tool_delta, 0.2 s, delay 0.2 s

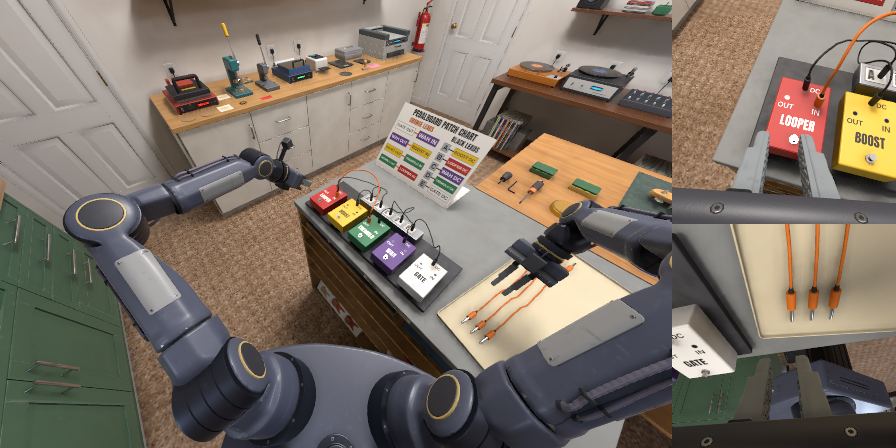R 426 544 247, -48 83 -27, 52 2 -85, 20. L -110 507 620, 45 71 55, 77 0 -64, 25. Base. Camera 687, 0 77 64, 100 0 0

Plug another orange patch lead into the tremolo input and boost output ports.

R545516558499479503500 L500500500500500500500 B500500500
